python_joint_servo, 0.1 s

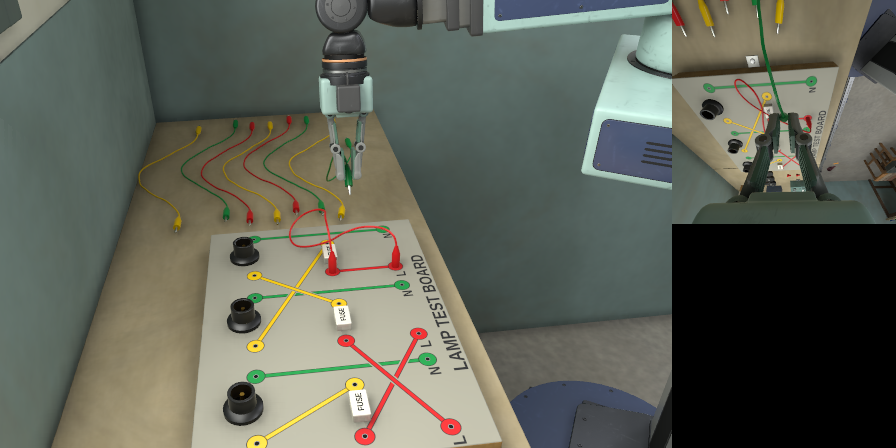R joints -24 84 9 16 12 -86 81, 467 233 113, -11 18 -98, -85 -52 0, 10. Torso joints 706. Base. Camera 119 967 528, 38 -76 -53, -90 -44 -2
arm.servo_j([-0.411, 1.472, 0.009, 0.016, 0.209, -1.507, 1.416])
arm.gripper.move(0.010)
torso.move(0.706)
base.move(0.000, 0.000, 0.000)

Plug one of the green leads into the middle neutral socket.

arm.servo_j([-0.672, 1.488, 0.007, 0.013, -0.088, -1.497, 1.675])
arm.gripper.move(0.000)
